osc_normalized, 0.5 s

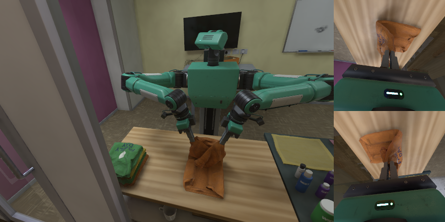R 605 -64 991, -2 33 -95, -100 -2 1, 5. L 602 71 994, 0 -33 -94, 100 1 0, 5. Base. Camera 1184 15 1458, -83 -28 -48, -28 96 -7

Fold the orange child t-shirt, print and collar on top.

[0.277, 0.000, -0.197, 0.000, 0.000, 0.000, 0.87, 0.276, 0.002, -0.196, 0.000, 0.000, 0.000, 0.88, 0.000, 0.000, 0.000]
